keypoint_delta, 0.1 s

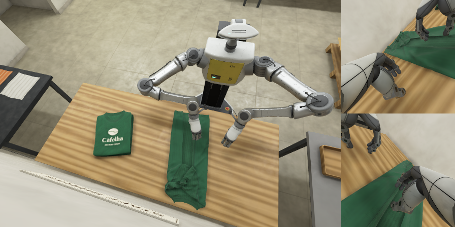R 114 1124 416, 0 100 -4, 13 -3 -99, 43, tips 14 21 134, 25 80 135, 7 80 135, -11 81 132. L 310 1123 366, -2 100 -3, 59 4 80, 43, tips 14 -21 134, 24 -81 135, 6 -81 135, -11 -81 131. Base. Camera 1220, -5 89 46, 100 6 0

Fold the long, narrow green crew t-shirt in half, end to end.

R500500501500499495499499504t499500500i500500500 L500500501503499503497499496t500500499i500500500m500500500 B470459511
